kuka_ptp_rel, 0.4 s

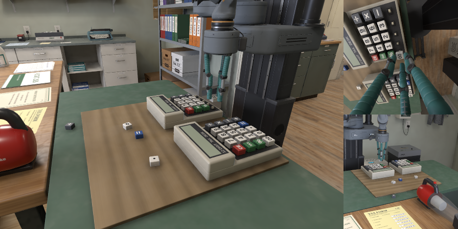R joints 51 -119 37 131 -2 14 -57, 267 142 90, 0 1 -100, -87 -50 0, 27. Torso joints 882. Camera 663 676 328, -37 -83 -43, -91 41 0

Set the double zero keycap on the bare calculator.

PTP_REL {A1 0.30, A2 0.06, A3 2.84, A4 -0.52, A5 1.10, A6 -2.65, A7 -0.62}
GRIP(23.0)
